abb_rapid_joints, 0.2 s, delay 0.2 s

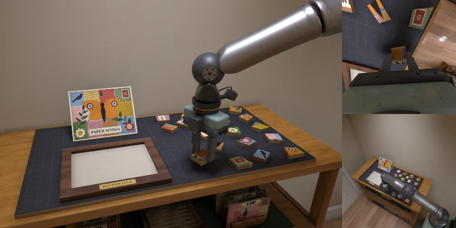R joints -13 49 -30 75 25 63 136, 663 -49 58, 0 0 -100, -41 91 0, 39. Torso joints 471. Base. Camera 942 545 449, -28 -87 -40, -95 30 1
MoveAbsJ [-13.2,48.7,-30.2,75.4,25.0,62.5,135.9], vmax, fine, tool0;
g_MoveTo 39.1;
Set_torso [470.9];
Set_base [0.0,0.0,0.0];

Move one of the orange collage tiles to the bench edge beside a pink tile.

MoveAbsJ [-16.6,36.8,-33.3,97.9,24.2,52.7,134.5], vmax, fine, tool0;
g_MoveTo 36.5;
Set_base [0.1,0.0,0.0];
